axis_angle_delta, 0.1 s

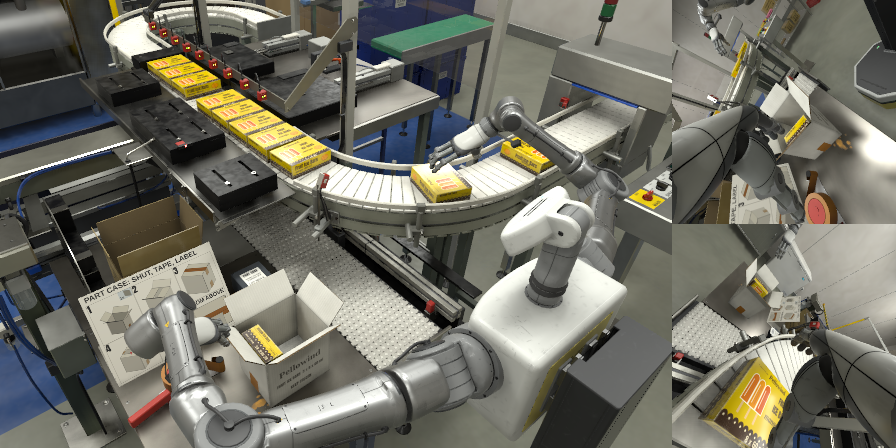R 612 -429 511, 36 -11 -93, 29 96 -1, 104, tips 6 -35 118, 25 136 118, 7 136 119, -11 137 114. L 567 500 361, 34 0 -94, 1 100 0, 104, tips 9 10 133, 25 -112 135, 6 -113 135, -11 -113 131. Base. Camera -224 735 1362, 61 -49 -62, -62 -78 1

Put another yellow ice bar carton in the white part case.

right position: -0.2 -0.8 -0.1; rotation: -0.63 0.42 -0.65 0.8; thumb: 0.0 0.0 0.0; index: 0.0 0.0 0.0; middle: 0.0 0.0 0.0; ring: 0.0 0.0 0.0
left position: 0.0 0.0 0.0; rotation: -0.54 0.83 0.14 0.1; thumb: 0.0 0.0 0.0; index: 0.0 0.0 0.0; middle: 0.0 0.0 0.0
base: 0.0 0.0 0.0
